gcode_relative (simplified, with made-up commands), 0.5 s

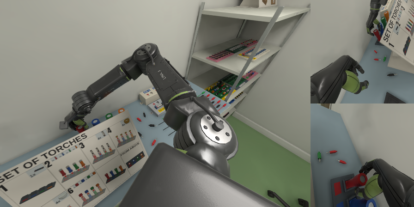R 557 -157 125, -1 -1 -100, 94 33 -1, 42, tips 15 18 125, 24 76 126, 6 75 125, -10 40 66, -22 39 60. L 557 195 232, 0 0 -100, -50 87 0, 13, tips 15 -27 124, 15 -66 125, 7 -44 74, -10 -40 66, -21 -39 60. Base. Head -59 44. Camera 66 -71 619, 37 -62 -70, -86 -51 0

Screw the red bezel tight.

T1 G91 G1 X1.0 Y0.3 Z-0.3 A-0.1 B0.0 C2.0 S42.7
T2 G91 G1 X0.1 Y0.4 Z-0.1 A0.0 B0.0 C0.0 S12.5
